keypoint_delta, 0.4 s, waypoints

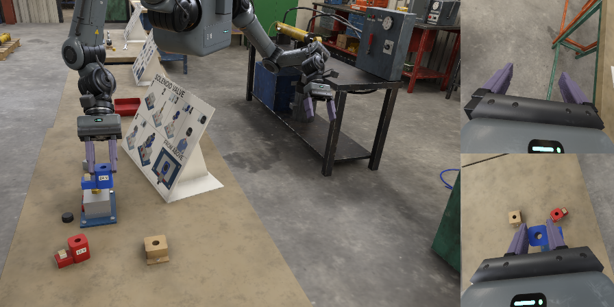R -274 431 750, 17 75 -64, -96 0 -26, 38. L 363 490 1306, 12 73 -68, -91 -20 -37, 94. Base. Camera 619, 2 45 89, 100 -5 0

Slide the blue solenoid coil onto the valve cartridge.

R439496586468500492541500511 L500500500 B500500500
